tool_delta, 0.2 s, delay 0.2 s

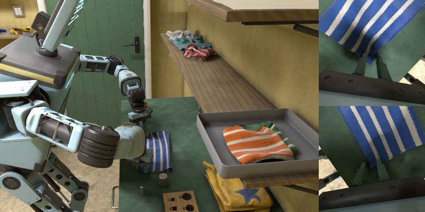R -78 776 879, 7 95 30, 97 0 -24, 26. L -92 775 1155, 12 97 -20, -84 -1 -55, 26. Base. Camera 1600, 0 47 88, 100 0 0

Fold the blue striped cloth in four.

R507501477496501510503 L506499475502498492503 B500500500
